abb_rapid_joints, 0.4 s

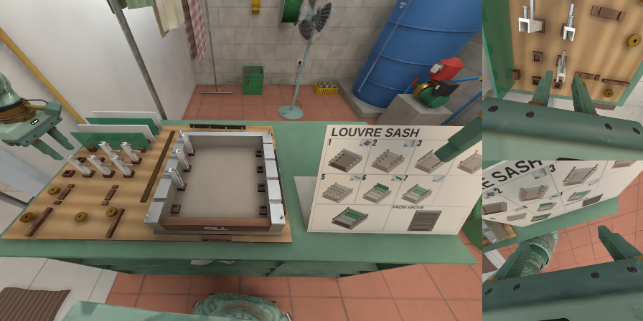R joints 158 73 -118 117 164 -134 93, 402 -363 1058, -1 -1 -100, -1 -100 1, 110. L joints 106 80 -91 81 127 -112 -52, 476 569 897, 0 0 -100, -100 -2 0, 32. Torso joints 217. Base. Head 5 50. Camera 198 8 1246, 64 6 -77, 9 -100 0
T_ROB_R: MoveAbsJ [157.6,72.9,-117.6,117.0,163.7,-133.6,93.4], vmax, fine, tool0;
T_ROB_R: g_MoveTo 110.0;
T_ROB_L: MoveAbsJ [106.2,80.1,-90.9,80.9,126.7,-111.8,-51.5], vmax, fine, tool0;
T_ROB_L: g_MoveTo 31.6;
Set_torso [217.1];
Set_base [0.0,0.0,0.0];
Set_head [5.4,49.9];

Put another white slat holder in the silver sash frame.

T_ROB_L: MoveAbsJ [106.4,79.8,-91.0,79.1,126.8,-112.0,-49.3], vmax, fine, tool0;
Set_base [0.2,-0.2,0.0];
